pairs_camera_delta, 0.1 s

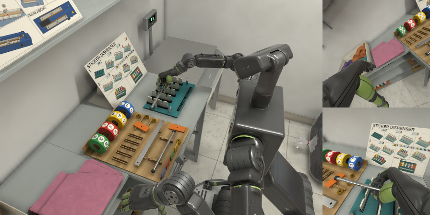R 3 -96 1433, -24 94 23, -92 -30 27, 4, tips 14 36 124, 24 57 125, 6 53 125, -10 42 56, -22 42 51. L -50 310 802, 1 73 68, 95 21 -23, 96, tips 15 12 123, 21 -106 124, 4 -106 125, -13 -107 122, -28 -104 102. Base. Camera 1792, 0 -73 -68

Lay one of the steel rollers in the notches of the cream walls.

R: position x=+1 y=-35 z=+32 rotation rx=+0.5 ry=+0.3 rz=-0.3 grip=-4 thumb thumb_x=+1 thumb_y=+12 thumb_z=-4 index index_x=-2 index_y=-8 index_z=-3 middle middle_x=+0 middle_y=-3 middle_z=-1 ring ring_x=+0 ring_y=+0 ring_z=+0 little little_x=+0 little_y=+0 little_z=+0 | L: position x=+0 y=+0 z=+0 | base forward=+0 left=+0 turn_left=+0.0
